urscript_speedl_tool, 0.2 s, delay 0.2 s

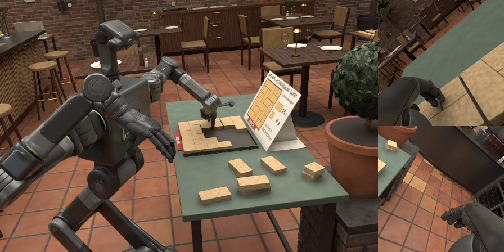R -135 433 806, 0 100 0, 100 0 -7, 96, tips 15 -12 123, 21 106 124, 4 106 125, -13 107 122, -28 104 102. L 70 745 1700, -2 98 22, 11 22 -97, 64, tips 15 -7 124, 23 -86 125, 6 -86 125, -10 -40 66, -21 -40 59. Base. Camera 783, -3 41 91, 100 7 0

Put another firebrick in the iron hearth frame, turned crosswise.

speedl(in_tool([0.000, 0.000, 0.000, 0.00, 0.00, 0.00]), a=5) # right
rq_move(0) # right
set_thumb([0.000, 0.000, 0.000]) # right
set_index([0.000, 0.000, 0.000]) # right
set_middle([0.000, 0.000, 0.000]) # right
set_ring([0.000, 0.000, 0.000]) # right
set_little([0.000, 0.000, 0.000]) # right
speedl(in_tool([0.046, 0.080, -0.111, -0.11, 0.08, 0.30]), a=5) # left
rq_move(58) # left
set_thumb([0.000, 0.006, -0.002]) # left
set_index([0.000, 0.000, 0.000]) # left
set_middle([0.000, 0.000, 0.000]) # left
set_ring([0.000, 0.000, 0.000]) # left
set_little([0.000, 0.000, 0.000]) # left
set_base([0.000, 0.000, 0.00])
